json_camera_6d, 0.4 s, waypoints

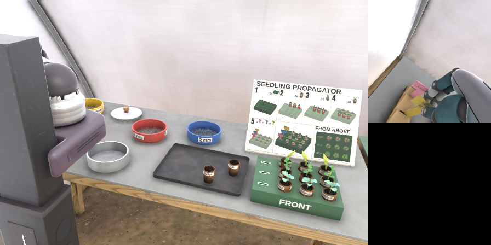R -650 -184 1536, -4 90 44, 30 -41 86, 0, tips 15 41 125, 23 54 125, 6 52 126, -10 41 58, -21 41 53. Base. Camera 662, 3 -90 -44
{"arm": {"position": [-0.650, -0.184, 1.536], "rotation": [-0.954, -0.163, 0.250, 0.296, -0.412, 0.862], "gripper": 0.000, "thumb": [0.015, 0.041, 0.125], "index": [0.023, 0.054, 0.125], "middle": [0.006, 0.052, 0.126], "ring": [-0.010, 0.041, 0.058], "little": [-0.021, 0.041, 0.053]}, "base": [0.000, 0.000, 0.000]}

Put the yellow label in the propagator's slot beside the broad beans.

{"arm": {"position": [-0.561, -0.205, 1.472], "rotation": [-0.955, -0.161, 0.250, 0.296, -0.411, 0.863], "gripper": 0.000, "thumb": [0.016, 0.057, 0.119], "index": [0.022, 0.047, 0.122], "middle": [0.005, 0.043, 0.122], "ring": [-0.010, 0.044, 0.056], "little": [-0.021, 0.042, 0.051]}, "base": [0.000, 0.000, 0.000]}
